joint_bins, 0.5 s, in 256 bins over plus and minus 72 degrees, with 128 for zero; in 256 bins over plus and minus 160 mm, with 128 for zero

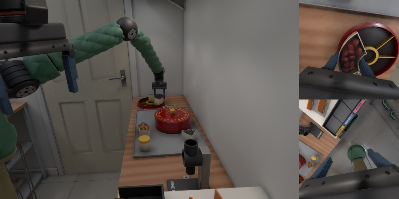R joints 113 22 -85 104 -66 97 -96, 637 80 1306, 0 0 -100, 0 -100 0, 110. L joints 132 55 114 73 38 49 -162, 238 1105 895, 0 -1 -100, -87 -50 0, 58. Torso joints 688. Base. Camera 983 -77 1411, -54 76 -35, 82 56 -5

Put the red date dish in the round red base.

128 128 128 128 128 128 128 255 126 129 130 127 130 127 128 113 128 128 128 128
